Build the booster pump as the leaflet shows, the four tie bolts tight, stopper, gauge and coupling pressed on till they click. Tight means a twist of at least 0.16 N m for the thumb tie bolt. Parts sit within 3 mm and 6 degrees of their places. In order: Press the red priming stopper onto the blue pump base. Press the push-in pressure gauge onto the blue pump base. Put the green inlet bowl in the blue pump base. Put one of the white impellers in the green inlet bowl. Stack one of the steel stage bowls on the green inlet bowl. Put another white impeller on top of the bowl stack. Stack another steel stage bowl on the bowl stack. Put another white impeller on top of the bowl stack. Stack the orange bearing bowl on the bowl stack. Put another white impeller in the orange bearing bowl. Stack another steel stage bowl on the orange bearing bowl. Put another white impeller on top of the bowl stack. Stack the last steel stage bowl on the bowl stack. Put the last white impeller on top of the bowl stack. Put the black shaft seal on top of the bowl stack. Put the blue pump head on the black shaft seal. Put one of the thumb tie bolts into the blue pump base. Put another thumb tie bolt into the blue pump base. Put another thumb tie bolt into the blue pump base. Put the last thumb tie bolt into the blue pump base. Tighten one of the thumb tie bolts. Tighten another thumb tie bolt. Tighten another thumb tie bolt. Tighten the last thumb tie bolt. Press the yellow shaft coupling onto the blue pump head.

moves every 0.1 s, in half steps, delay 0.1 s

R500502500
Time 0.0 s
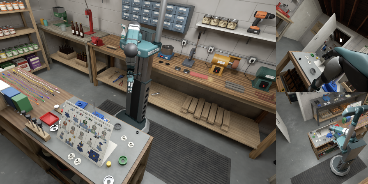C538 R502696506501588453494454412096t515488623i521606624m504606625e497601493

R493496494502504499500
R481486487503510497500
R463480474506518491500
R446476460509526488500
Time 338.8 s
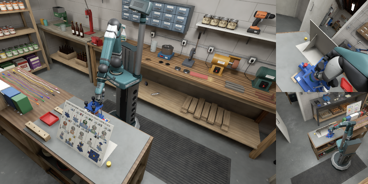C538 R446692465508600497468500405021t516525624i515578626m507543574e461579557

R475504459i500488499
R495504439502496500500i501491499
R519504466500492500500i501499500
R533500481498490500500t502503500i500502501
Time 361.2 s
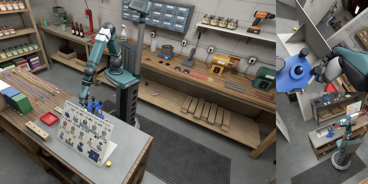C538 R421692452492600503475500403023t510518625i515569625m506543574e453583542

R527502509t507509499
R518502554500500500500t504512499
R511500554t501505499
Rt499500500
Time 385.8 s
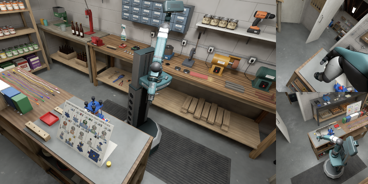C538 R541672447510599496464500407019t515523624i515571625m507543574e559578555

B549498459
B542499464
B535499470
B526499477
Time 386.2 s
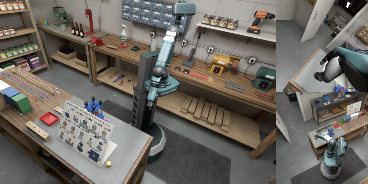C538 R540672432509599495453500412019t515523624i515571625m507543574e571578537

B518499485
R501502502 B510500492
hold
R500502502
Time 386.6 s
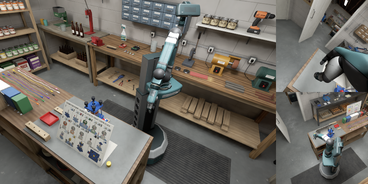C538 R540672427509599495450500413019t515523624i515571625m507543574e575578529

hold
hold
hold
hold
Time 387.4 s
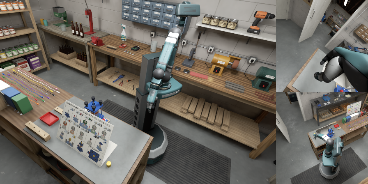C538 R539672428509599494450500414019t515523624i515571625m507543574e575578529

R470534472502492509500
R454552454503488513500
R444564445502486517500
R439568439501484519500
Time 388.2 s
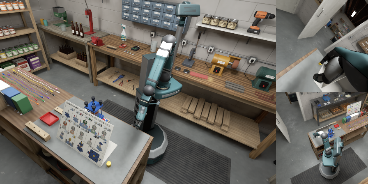C538 R518694408488599499468495405026t515519624i515575625m507543574e560583497

R437570439503482521500
R437570439503482521500
R437570439503482521500
R435572439505482522500
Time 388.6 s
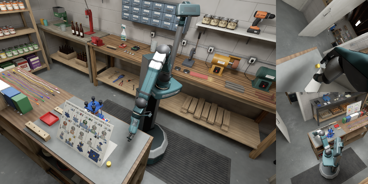C538 R505708395474597499481494402026t515519624i515575625m507543574e550593479

R437572439505482522500
R437570437503482521500
R437570437504480524500
R439570439505482522500
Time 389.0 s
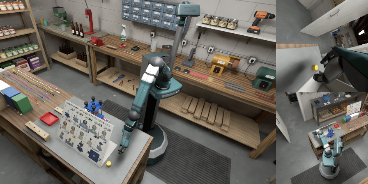C538 R491723381460592499495496400026t515519624i515575625m507543574e540609465

R444566445503484519500
R461556459502488515500
R477544476501492511500
R490524489
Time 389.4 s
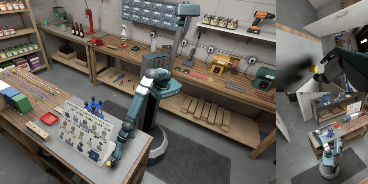C538 R480736371450586497506500400026t515519624i515575625m507543574e534626456

hold
hold
R502502500
hold
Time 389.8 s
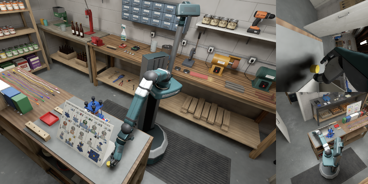C538 R480737371449586496507500400026t515519624i515575625m507543574e533629455

hold
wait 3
R494512492
R487524486
R483532487
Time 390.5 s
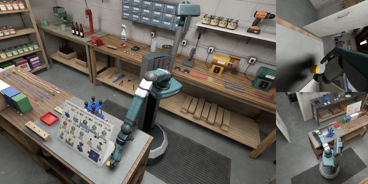C538 R479739370449586496507500400026t515519624i515575625m507543574e532630455

R485528494500502500500
R492516498
R498508500
R500502500
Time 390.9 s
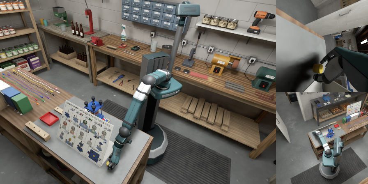C538 R476743368449586497506500400026t515519624i515575625m507543574e531636453

hold
Rt500505500i500496500
hold
Rt500505500
Rt500504500i500497500
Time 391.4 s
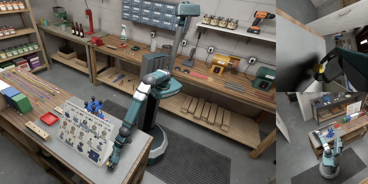C538 R476743368449586497506500400021t515522624i515572625m507543574e531636453

Ri500497500
Rt500503500i500497500
Rt500503500i500497500
Rt500503500i500497500
Rt500499500i500501500
Rt501509498i501491498m500500499
Rt501519495i502482495m500500497
Rt502525492i503476492
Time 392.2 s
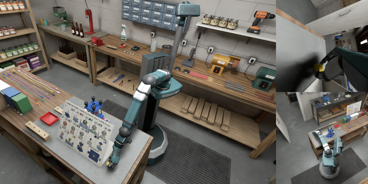C538 R476743368449586497506500400013t515528624i516567625m507543573e531636453

R500498500m500500497
R501478502t503525491i504476491m500500497
R503458513t502525491m500500497
R510448544500502500500m500500497
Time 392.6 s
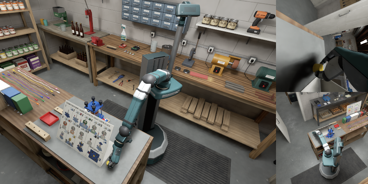C538 R476740369448586497506500400011t515529624i516566625m507543569e531634454

R517448574500504500500
R520452594500506500500m500500497
R519454599500506500500
R519456599500508498500m500500497
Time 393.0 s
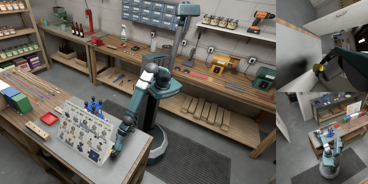C538 R480729385448585498503499400011t515529624i516567625m507543566e533618461

R519456599502508499500
R516454601502508499500
R514454602502510500500t503524491m500501499
R504450602502512500500
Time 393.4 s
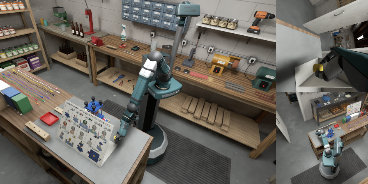C538 R484719405448586501498499400011t515529624i516567625m507543564e538603473

R490450600502514499500
R474448597502516499500
R459446589502518500500
R444446583500520500500
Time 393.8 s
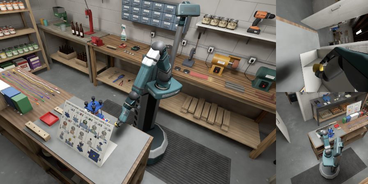C538 R482707425449586506488500401012t515529624i516567625m507544563e543591488

R432448576500522498500
R419450569502522499500
R411450560502522500500
R406452555500520500500
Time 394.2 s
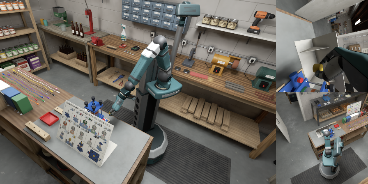C538 R468696440451586514473500404012t515529624i516567625m507544563e545586499

R406454553500520500500
R406454553500518500500
R406456553500518500500
R409464552500516500500
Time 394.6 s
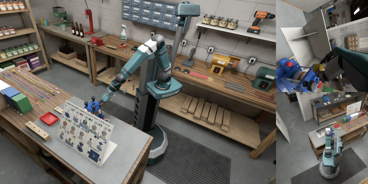C538 R449686450453586521459500409012t515529624i516567625m507544563e542586503

R416478547500514502500
R445506532500510502500
R475532517
R495528505
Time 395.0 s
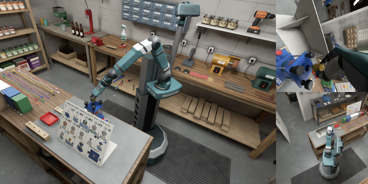C538 R435684458456586525451500413012t515529624i516567625m507544563e536588504

R500514502
hold
hold
hold
R502506500
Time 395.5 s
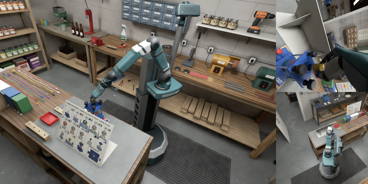C538 R435686458455586525451500413012t515529624i516567625m507544563e534589504

R504510501
R502512500
R500512500
R500514500
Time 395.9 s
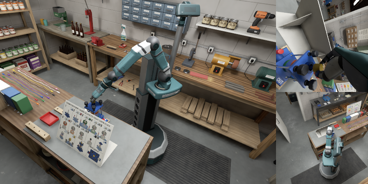C538 R435688458455586525451500413012t515529624i516567625m507544563e534590503

R500514500
R502514500
R502514500
R502516500t504524492m500501500
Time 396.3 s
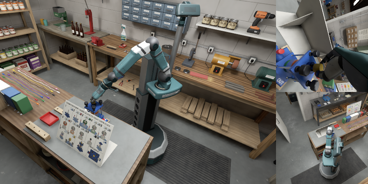C538 R435690458455586525451499413012t515529624i516567625m507544563e533590503

R500516502
R500518502
R500520502
hold
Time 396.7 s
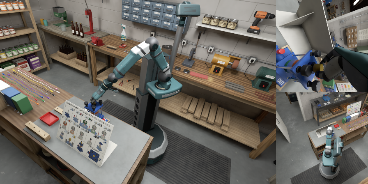C538 R435691458454586525451499413012t515529624i516567625m507545563e532591502

hold
R502512500
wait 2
R500508502
R500504502
R500500500
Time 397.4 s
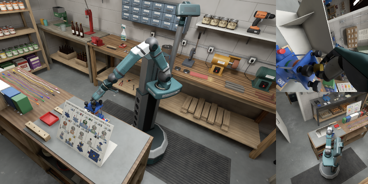C538 R435691458455586525451499413012t515529624i516567625m507545563e532591502

R502498500
R502498500
hold
hold
Rt502513497i501487497
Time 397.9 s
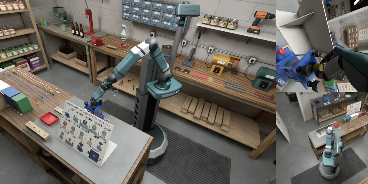C538 R435691458455586525451500413012t515529624i516567625m507545563e532591502

Rt499500500i500499500
Rt500498500i500502500
Rt500496500i500504500
R500500502t500496500
hold
Rt500496500i500500499m500499505
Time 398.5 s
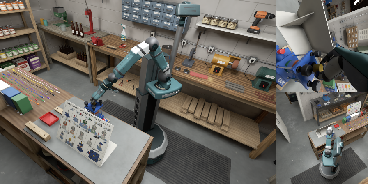C538 R435691458455586525451500413018t515525624i516571625m507545563e532591503

Ri499500500m500498507
R500490500m500498508
R500470500i500501501m500500506
R500458500
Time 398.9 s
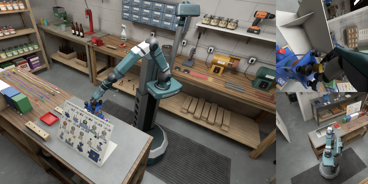C538 R435690458455586525451500413021t515522624i515572625m507543570e533590503

R502458500
R500468500m499500502
R500484500
hold
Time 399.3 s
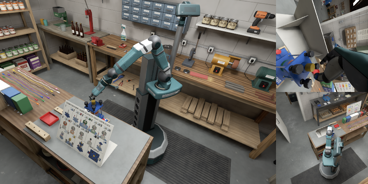C538 R435681458455586525451500413022t515521624i515572626m506544573e537588505

hold
hold
R496482507
R491460518500504500500
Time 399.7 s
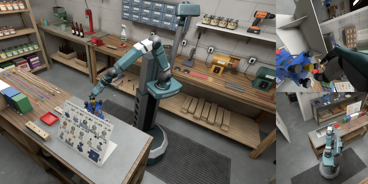C538 R435680458455586525451500413022t515521624i516572626m506543574e537588505

R481454545500510500500
R468462572500514500500
R458472586500518500500
R458482588500518500500
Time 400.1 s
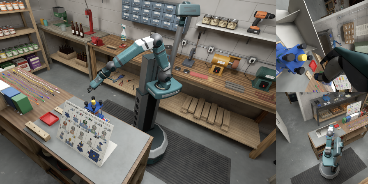C538 R430671469457586529444500417022t515521624i516572626m506543574e539586509

R466488572500514500500
R477492552500510500500
R486496530
R495500513
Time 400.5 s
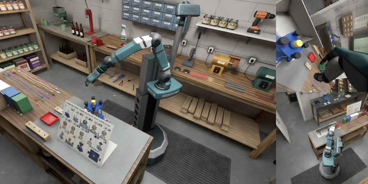C538 R424668482460586532436500423022t515521624i516572626m506543574e538586512

hold
R500502502500500500500
R500502502
hold
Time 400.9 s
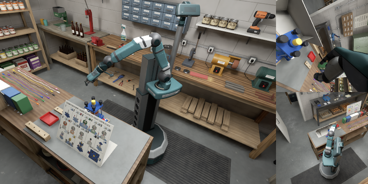C538 R423668483460586533436500423022t515521624i516572626m506543574e538586512

hold
hold
hold
hold
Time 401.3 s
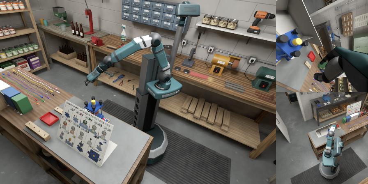C538 R423668483460586533436500423022t515521624i516572626m506543574e538586512

done
